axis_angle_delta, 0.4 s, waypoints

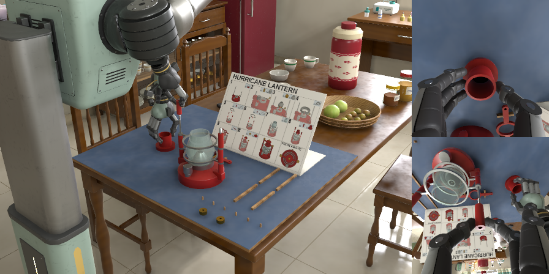R 466 80 279, 44 1 -90, 1 100 2, 11, tips 0 -16 144, 23 83 144, 0 13 145, -23 84 143. L 553 252 67, 0 0 -100, 96 -27 0, 49, tips 0 34 145, 23 -32 147, 0 -32 147, -23 -31 146. Base. Camera -575 -951 863, 68 59 -44, 65 -76 -3

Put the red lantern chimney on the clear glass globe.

right position: 0.0 0.0 -0.9; gripper: 0.0; thumb: 0.0 1.1 -0.4; index: 0.0 0.5 -0.3; middle: 0.0 -1.7 -0.7; ring: 0.0 0.6 -0.4
left position: 0.0 0.0 0.0; gripper: 3.2; thumb: 0.0 -1.5 -0.4; index: 0.0 0.9 -0.1; middle: 0.0 1.0 -0.2; ring: 0.0 0.7 -0.1
base: 0.0 0.0 0.0
